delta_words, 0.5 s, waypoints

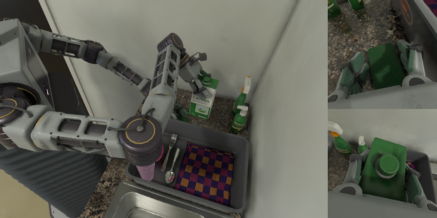R 177 570 598, 67 69 -28, -40 1 -92, 59. L 93 849 661, 70 66 -27, -29 -9 -95, 76. Camera 893, 0 76 65, 100 0 0

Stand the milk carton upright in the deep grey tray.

R left 1 up 1 close 10 L up 1
